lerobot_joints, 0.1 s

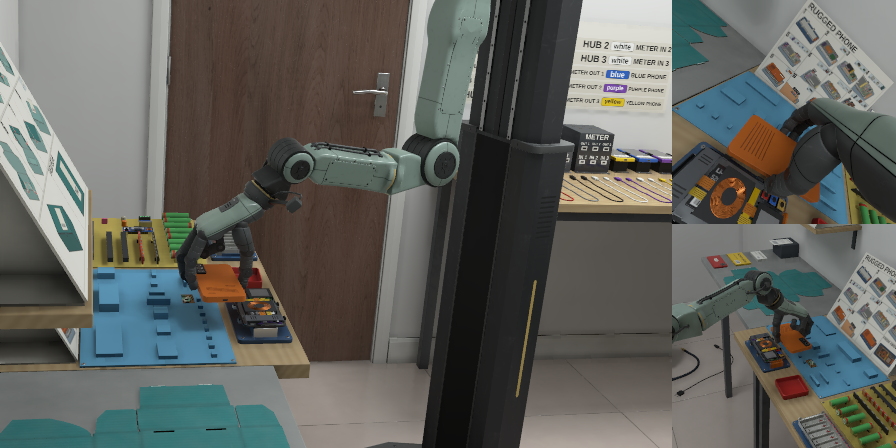R joints -3 -1 101 -13 -63 20, 581 4 74, 3 -1 -100, 96 -26 3, 73, tips 19 8 149, 31 100 150, 8 101 150, -14 52 67. Torso joints 777. Camera 1319 1510 705, -53 -80 -29, -85 53 9
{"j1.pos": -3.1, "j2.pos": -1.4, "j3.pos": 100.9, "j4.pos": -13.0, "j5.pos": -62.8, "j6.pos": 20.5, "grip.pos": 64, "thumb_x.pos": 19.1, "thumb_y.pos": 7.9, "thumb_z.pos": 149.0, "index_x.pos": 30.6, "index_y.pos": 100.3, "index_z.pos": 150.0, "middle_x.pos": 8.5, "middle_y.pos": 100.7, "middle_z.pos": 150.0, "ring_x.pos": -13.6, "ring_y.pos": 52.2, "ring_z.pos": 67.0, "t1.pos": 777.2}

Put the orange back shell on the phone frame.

{"j1.pos": -9.4, "j2.pos": -5.9, "j3.pos": 105.1, "j4.pos": -18.1, "j5.pos": -65.2, "j6.pos": 29.2, "grip.pos": 51, "thumb_x.pos": 20.2, "thumb_y.pos": 30.1, "thumb_z.pos": 148.0, "index_x.pos": 29.8, "index_y.pos": 89.0, "index_z.pos": 149.7, "middle_x.pos": 8.3, "middle_y.pos": 90.4, "middle_z.pos": 148.7, "ring_x.pos": -13.6, "ring_y.pos": 52.3, "ring_z.pos": 66.9, "t1.pos": 777.2}
